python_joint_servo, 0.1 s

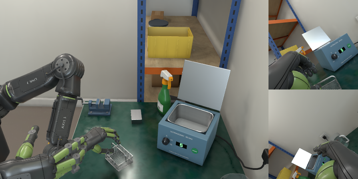R joints 62 45 -11 137 -114 73 -56, 399 -107 396, 23 97 -2, 97 -23 -7, 96, tips 15 -12 123, 21 106 124, 4 106 125, -13 107 122, -28 104 102. L joints 118 10 -138 127 45 -113 159, 483 171 91, 63 34 -70, -53 -47 -71, 25, tips 15 -27 124, 21 -66 125, 4 -67 125, -12 -67 122, -28 -69 109. Torso joints 242. Camera 586 -531 792, -3 84 -54, 100 3 0
right.servo_j([1.089, 0.783, -0.191, 2.384, -1.989, 1.272, -0.969])
right.gripper.move(0.096)
right.move_thumb(0.015, -0.012, 0.123)
right.move_index(0.021, 0.106, 0.124)
right.move_middle(0.004, 0.106, 0.125)
right.move_ring(-0.013, 0.107, 0.122)
right.move_little(-0.028, 0.104, 0.102)
left.servo_j([2.052, 0.172, -2.401, 2.218, 0.786, -1.973, 2.774])
left.gripper.move(0.025)
left.move_thumb(0.015, -0.027, 0.124)
left.move_index(0.021, -0.066, 0.125)
left.move_middle(0.004, -0.067, 0.125)
left.move_ring(-0.012, -0.067, 0.122)
left.move_little(-0.028, -0.069, 0.109)
torso.move(0.242)

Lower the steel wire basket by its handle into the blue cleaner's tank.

right.servo_j([1.082, 0.785, -0.188, 2.388, -1.990, 1.269, -0.970])
left.servo_j([1.972, 0.219, -2.415, 2.172, 0.670, -1.979, 2.735])
left.move_thumb(0.015, -0.026, 0.124)
left.move_middle(0.004, -0.066, 0.125)
left.move_little(-0.027, -0.069, 0.109)
torso.move(0.243)
